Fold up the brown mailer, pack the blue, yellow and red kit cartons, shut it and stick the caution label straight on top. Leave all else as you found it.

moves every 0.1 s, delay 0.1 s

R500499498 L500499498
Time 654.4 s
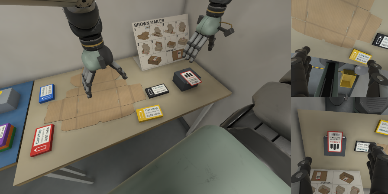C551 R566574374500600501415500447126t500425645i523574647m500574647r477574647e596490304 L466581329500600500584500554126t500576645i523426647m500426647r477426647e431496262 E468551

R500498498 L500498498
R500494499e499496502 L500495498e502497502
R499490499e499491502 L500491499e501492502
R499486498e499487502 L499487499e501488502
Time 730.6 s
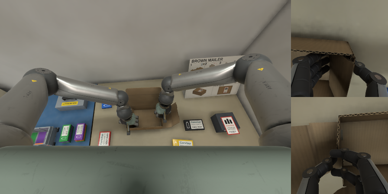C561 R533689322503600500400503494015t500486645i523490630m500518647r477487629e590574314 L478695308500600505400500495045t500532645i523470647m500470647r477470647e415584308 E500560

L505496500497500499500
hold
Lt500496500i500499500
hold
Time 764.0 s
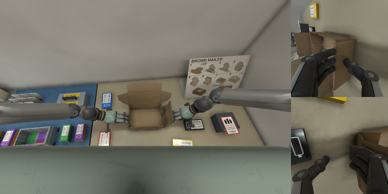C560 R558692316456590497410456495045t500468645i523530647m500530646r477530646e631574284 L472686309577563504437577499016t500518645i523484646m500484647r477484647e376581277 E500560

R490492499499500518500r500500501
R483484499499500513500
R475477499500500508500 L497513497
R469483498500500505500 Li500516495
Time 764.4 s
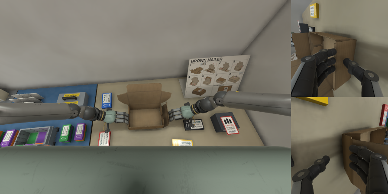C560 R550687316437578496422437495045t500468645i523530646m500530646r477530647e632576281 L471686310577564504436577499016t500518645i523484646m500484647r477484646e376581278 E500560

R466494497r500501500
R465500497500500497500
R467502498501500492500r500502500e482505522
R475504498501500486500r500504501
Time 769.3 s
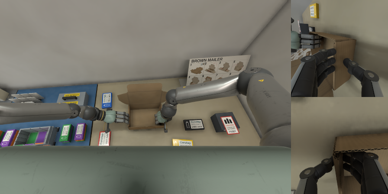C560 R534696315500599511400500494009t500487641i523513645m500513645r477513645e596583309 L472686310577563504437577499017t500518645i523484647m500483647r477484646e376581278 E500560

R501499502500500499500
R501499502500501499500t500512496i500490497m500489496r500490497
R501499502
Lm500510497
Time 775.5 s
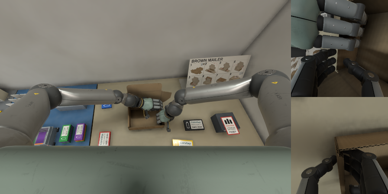C561 R534695314488599509401488493007t500487644i523511645m500511646r477511645e605581304 L526683330579561506439579495016t500518645i523484647m500484647r477484646e412596300 E500560

L501503499
L500505499
L499504499
L499502499
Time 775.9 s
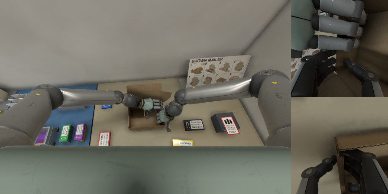C561 R534695314488599509401488493007t500487644i523511645m500511646r477511645e605581304 L527685330579561506439579495016t500518645i523484647m500484647r477484646e413596300 E500560

hold
hold
R500501499 L498504499r500501500
L497507499
R500502498 L496509499i500502499
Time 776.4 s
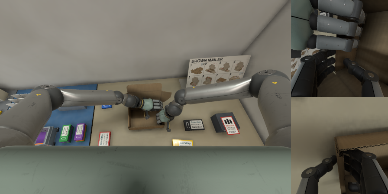C561 R534696314488599509401488493007t500487644i523511645m500511646r477511645e605581304 L526685330579560506440580495018t500518645i523482647m500482647r477482647e413597300 E500560

L495511498m500503499r500503500
R500503499 L494513498i500505499
Rr500495499 L493514498i500506498m500506498r500506499
L493516498i500509498m500508498r500508498
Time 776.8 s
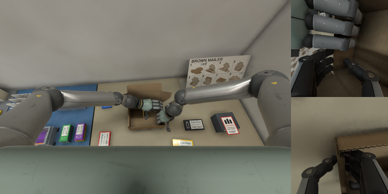C560 R534696315488599510401488493005t500487643i523510645m500510645r477510645e605582304 L526687331580559507441581496022t500518645i523478648m500478648r477478648e413598299 E500560

R499502499 L493517498m500510498r500511498
L494516498i500513497m500513497r500513497
Li500515497m500514497r500514497
L495515498i500516496m500516496r500516496
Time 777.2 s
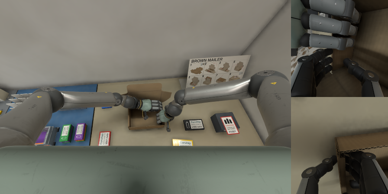C560 R534696315488599510401489493005t500487643i523510645m500510645r477510646e605582305 L525688331581558507442581496024t500518645i523476648m500476648r477476648e413599299 E500560

Li500518496m500517496r500517495
Li500519495m500518495r500518495
Li500519494m500519495r500519494
Li500520494m500519494r500519494
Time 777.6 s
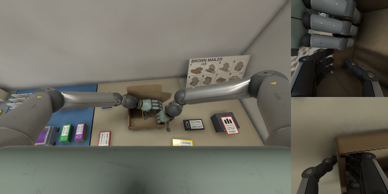C560 R534696315488599510401489493005t500487643i523510645m500510645r477510646e604582305 L525687331582558507443582496022t500518645i523478648m500479648r477479648e413599299 E500560

Li500520494m500519494r500519494
Li500520494m500519494r500519494
Lm500519494r500519494
Li500520493m500519494
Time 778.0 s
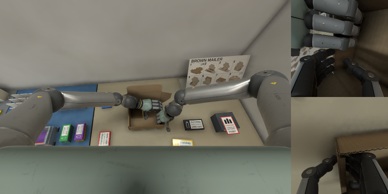C560 R534697315488599510401489493005t500487643i523510645m500510645r477510646e604582305 L526687331582557506443582496018t500518645i523482647m500482647r477482647e413599299 E500560

Ri500495498r500494497 Lm500519494r500519493
Rt500503499i500497499m500497499r500497499 L493513498t500503500i500516494m500515495r500515494
Rt500501500i500499500m500499500r500499500 L495503498t500507500i500511495m500510495r500510495e501493506
Rt500499500i500501500m500501500r500501500 L492491498t500510500i500506496m500505496r500504496
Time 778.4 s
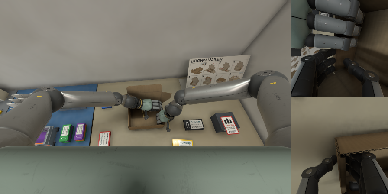C560 R534697315488599510401488493006t500487643i523510645m500511646r477511646e604582304 L526686331581559506441581496018t500520645i523485646m500485646r477485646e413597300 E500560

R499499499r500501500 L483478498t500512500i500502496m500498497r500498497
R499498499t500499500i500501500m500501500r500501500 L474469495500500504500t500512500i500488501m500487501r500487501
R499497499t500499500i500501500m500502500r500502500 L466470490499500508500t500513500i500477504m500477504r500477504
R499492500499500499500t500495500i500505500m500505500r500504500 L459475484499501514500t500513500i500474504m500478504r500477504
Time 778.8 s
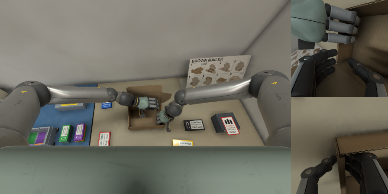C561 R534696314488599509401488493009t500485644i523512645m500512646r477512646e605581303 L515675328576565506435576494038t500533645i523479645m500477645r477477645e401587298 E500560

R500483501498500497500t500489500i500510500m500509500r500510500 L453481479498501521500t500513500i500477502m500479502r500479502e477460504
R500471501495499493500t500487501i500513501m500513501r500513500 L453486477497501524500t500513500i500482500m500483500r500483500
R500458502493498490500t500486501i500514501m500514501r500514500 L460492480498501522500t500513500i500485500m500485500r500486500
R500459502493498490500t500487501i500514501m500514501r500514500e477472520 L471497485499501516500t500512500i500487500m500487500r500487500
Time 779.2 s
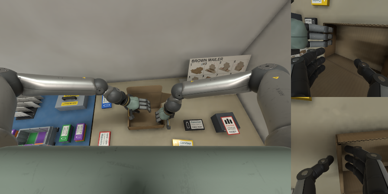C561 R534683315496600502400496492032t500474644i523524646m500524646r477524646e600574309 L495669319551586504415552493075t500547645i523454647m500455647r477454647e393572300 E500560

R500478500496499494500t500487500i500513500m500513500r500513500e485485511 L486500493499500508500
Rt500487500i500513500m500513500r500513500e494498503 L497500497m500495499
Rt500487500i500513500m500512500r500512500
Rt500487500i500513500m500512500r500512500
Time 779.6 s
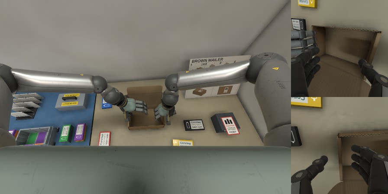C561 R534678315501600499400501491058t500462645i523537646m500537647r477537646e597571311 L492669317546589503411546493090t500554645i523446647m500446647r477446647e394571300 E500560

Rt500487500i500512500m500512500r500512500
Rt500487500i500511500m500512500r500511500
R500499498t500491500m500508500r500508500
Rt500495500
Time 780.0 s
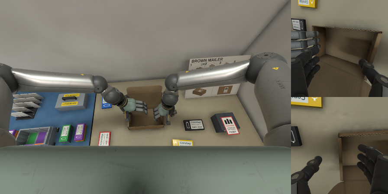C561 R534678315501600499400501491086t500448645i523551646m500551647r477551647e597571311 L492669317545589503411545493092t500555645i523446647m500446646r477446647e394571301 E500560

hold
hold
hold
R526495493500502500500 L475490495499500504500
R553489487501503500500 L450481490499499507500
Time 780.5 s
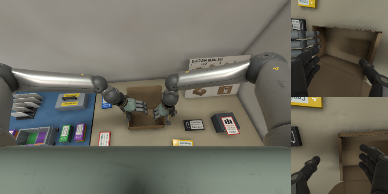C561 R535678314501600499400501491091t500445645i523554646m500554647r477554646e597571311 L491669317545589502411545493092t500555645i523446647m500446646r477446647e394571300 E500560

R563487483501502501500e559482467 L441479489499499508500e466473475
R562488482500502501500 L440483491499499509500e469474474
R561487485500503500500 L439488497499499510500e474480474
R561488486500503500500 L438495504499499510500e480486476
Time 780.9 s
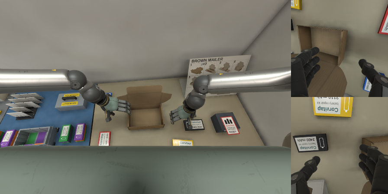C561 R562672308500600499400500496091t500445645i523554646m500554647r477554646e621564298 L464661314533594502406533491092t500555645i523446647m500446646r477446647e379560290 E500560

R560488486500503500500 L440499515499499509500e486488482
R556488486 L445500526499498509500
R543492489500502500500 L455504539499498510500
R526495493 L468510548499499511500
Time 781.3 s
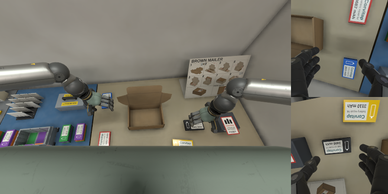C560 R589667302499600500400499500091t500445645i523554646m500554647r477554646e643556270 L436661325518598501402518488092t500555645i523446647m500446646r477446647e373555283 E500560

R512498497 L479520552499499511500
L486530552499498510500e538510541
L491539548500498509500e544517541
L494541541500499507500e545523535
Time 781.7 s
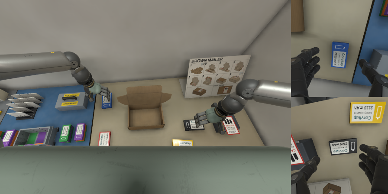C561 R592667301500600500400500500091t500445645i523554646m500554647r477554646e644556265 L429671344505600499401505485092t500555645i523446647m500446646r477446647e384557295 E500560

L498526523501500504500
R500499498 L500508506
hold
hold
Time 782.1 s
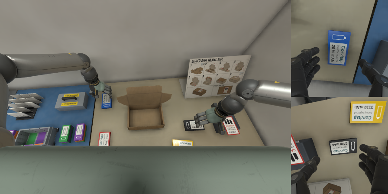C561 R592667300500600500400500500091t500445645i523554646m500554647r477554646e644556265 L427680353500600499401500485092t500555645i523446647m500446646r477446647e395563304 E500560

hold
hold
L501500500
R500499500
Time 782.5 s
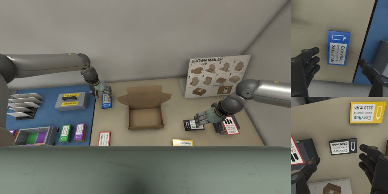C561 R592667301500600500400500500091t500445645i523554646m500554647r477554646e644556266 L428681353500600500401500485092t500555645i523446647m500446646r477446647e395563304 E500560

R499499500 L500499499
hold
hold
hold
L502512499500501500500
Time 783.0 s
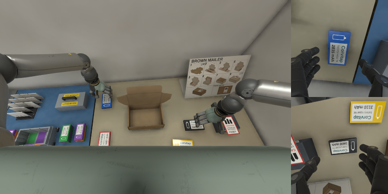C561 R592667301500600500400500500091t500445645i523554646m500554647r477554646e644556266 L428680353500600500401500485092t500555645i523446647m500446646r477446647e395563304 E500560

L504525499500502500500
L503529498
R500499499 L502526499500501500500
L500523498
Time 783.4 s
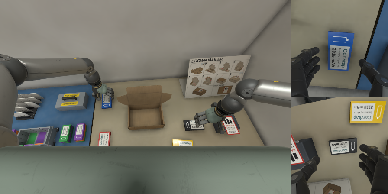C561 R592667301500600500400500500091t500445645i523554646m500554647r477554646e644556266 L429689353500600500401500487092t500555645i523446647m500446646r477446647e399569305 E500560

L500519499
L499511498
hold
hold
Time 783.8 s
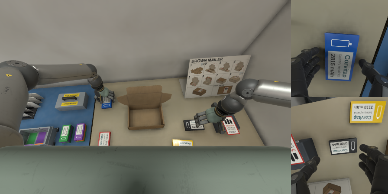C561 R592667301500600500400500500091t500445645i523554646m500554647r477554646e644556266 L429697353500600499401500488092t500555645i523446647m500446646r477446647e403574306 E500560

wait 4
L499499499
hold
hold
hold
L500501499t500496500i500503500m500504501r500503500
L500503499501500500500t500492500i500506500m500508501r500506500
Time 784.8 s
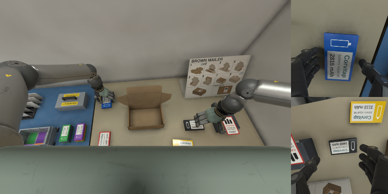C561 R592667301500600500400500500091t500445645i523554646m500554647r477554646e644556266 L429697353500600499401500488092t500555645i523446647m500446646r477446647e403574306 E500560

L500503499t500489500i500509500m500511500r500509500
L500502499t500491500i500511500m500511500r500511500
L500500499i500512500m500510500r500511500
Lt500496500i500512500m500511500r500511500
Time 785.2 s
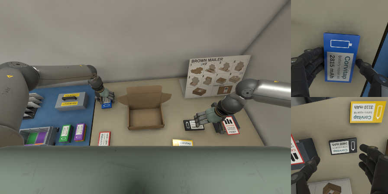C561 R592667301500600500400500500091t500445645i523554646m500554647r477554646e644556266 L429699353500600500401500488071t500546645i523456647m500457647r477456647e403575306 E500560

Lt500505500i500499500m500500499r500499500
Lt500501500i500498500m500500499r500498500
L499499499t500496500i500499500r500499500
L499496499t500491499i500506499m500506500r500506499
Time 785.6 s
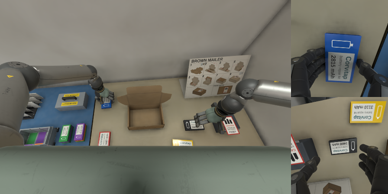C561 R592667301500600500400500500091t500445645i523554646m500554647r477554646e644556266 L429699353500600500401500488071t500548646i523458647m500459646r477458647e403575306 E500560

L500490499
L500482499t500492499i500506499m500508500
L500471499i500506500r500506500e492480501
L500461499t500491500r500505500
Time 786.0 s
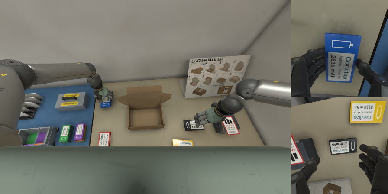C561 R592667301500600500400500500091t500445645i523554646m500554647r477554646e644556266 L429693353500600500401500488067t500546645i523461646m500461647r477461646e401573305 E500560

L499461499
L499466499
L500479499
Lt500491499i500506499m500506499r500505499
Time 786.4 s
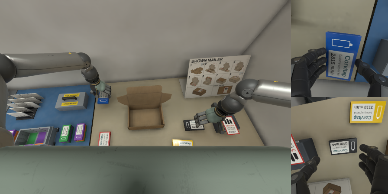C561 R592667301500600500400500500091t500445645i523554646m500554647r477554646e644556266 L429678354500600501401500487060t500542645i523463647m500464647r477464647e395562304 E500560

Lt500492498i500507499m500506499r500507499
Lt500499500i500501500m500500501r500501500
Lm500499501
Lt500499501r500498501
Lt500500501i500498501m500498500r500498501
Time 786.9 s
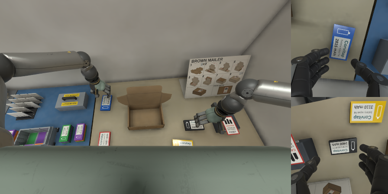C561 R592667301500600500400500500091t500445645i523554646m500554647r477554646e644556266 L429678353500600500401500487052t500537645i523468646m500468647r477467646e395562304 E500560

L499502496500502500500t500503500i500495500m500494500r500495500
L499505492500505500500t500507500i500492500m500491500r500492500
L499508491500506500500t500510500i500489500m500489500r500490500
L499509492500506500500t500512500i500488500m500488500r500488500
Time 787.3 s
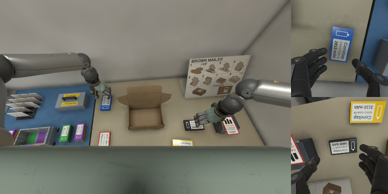C561 R592667301500600500400500500091t500445645i523554646m500554647r477554646e644556266 L429679351500600500400500492061t500540645i523462647m500461647r477461647e394562303 E500560

L499510493500505500500t500513500i500488500m500488500r500488500
L499511494500504500500t500511500i500490500m500490500r500490500
L499512495t500508500r500493500
L500512497
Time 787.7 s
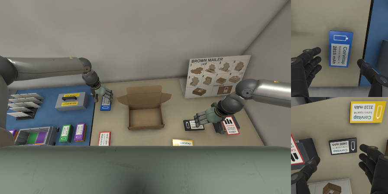C561 R592667301500600500400500500091t500445645i523554646m500554647r477554646e644556266 L429684349500600500400500499087t500552645i523449647m500448647r477448647e394564303 E500560

L500513499
L500514499
L499515499
L500515499
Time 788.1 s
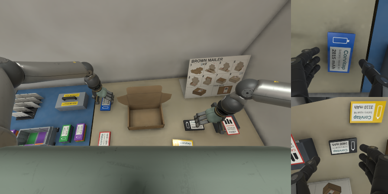C561 R592667301500600500400500500091t500445645i523554646m500554647r477554646e644556266 L429691349500600500400500499091t500555645i523447647m500447647r477446647e396568303 E500560

L500515498
L500515499
L499511499
hold
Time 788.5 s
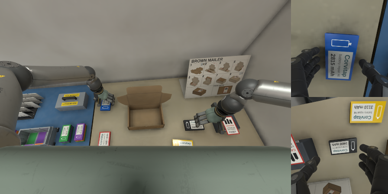C561 R592667301500600500400500500091t500445645i523554646m500554647r477554646e644556266 L429698349500600500400500499091t500555645i523447647m500447647r477446647e399574304 E500560

L500500499
hold
Lt500498500
L500500499500501500500t500495500i500503500m500503500r500503500
L500502499t500491500i500507500m500507500r500507500
L500503499t500489500i500510500m500510500r500510500
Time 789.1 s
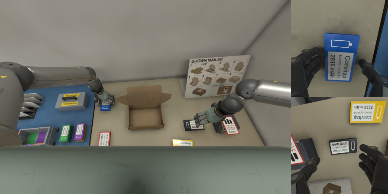C561 R592667301500600500400500500091t500445645i523554646m500554647r477554646e644556266 L429698349500600500400500500090t500554645i523447647m500447647r477446647e400574304 E500560

L499502499i500511500m500511500r500511500
L499501499501500499500t500494500i500511500m500511500r500511500
Lt500507500i500511500m500511500r500512500
Lt500504500i500499500m500499500r500499500
